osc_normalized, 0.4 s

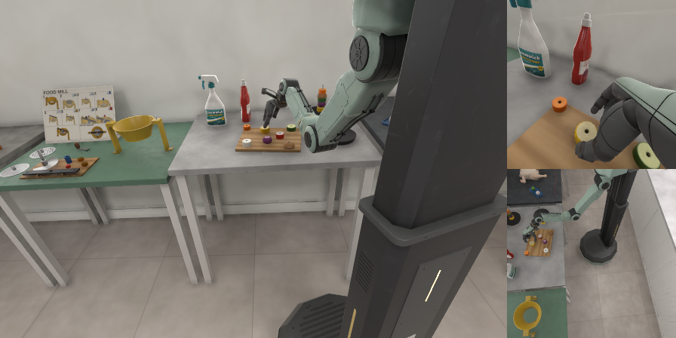R 818 21 77, 12 38 -91, 95 -31 0, 42, tips 20 14 149, 20 98 150, 8 52 90, -13 48 80. Base. Camera -408 429 620, 81 -21 -54, -30 -95 -7

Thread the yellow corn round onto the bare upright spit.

[-0.001, 0.004, -0.172, 0.002, -0.004, -0.006, 0.42, 0.005, 0.042, 0.000, 0.000, -0.040, 0.000, 0.000, 0.000, -0.009, 0.000, 0.007, 0.000, 0.000, 0.000, 0.000]
